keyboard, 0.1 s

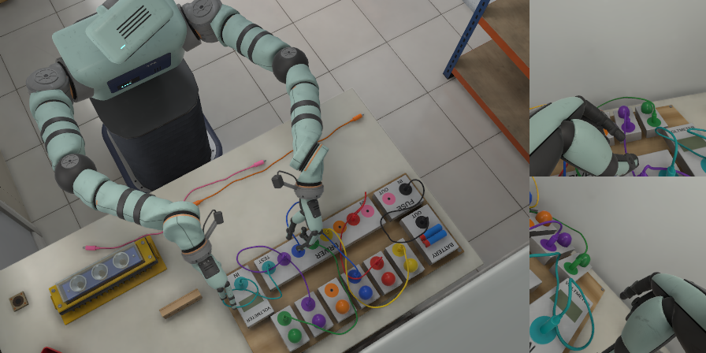R -108 1223 242, 11 98 -19, 49 -22 -84, 61, tips 13 -11 103, 13 89 104, 5 37 62. L 54 1193 344, -48 78 -41, -65 0 76, 11, tips 13 -23 104, 13 -56 105, 5 -37 63. Base. Camera 2180, -1 92 39, 100 1 0

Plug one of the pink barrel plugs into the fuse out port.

R> a2 r6 w1 e1 j1 x18 thumb 0 6 0 index 0 -6 0 L> r4 w2 i1 l2
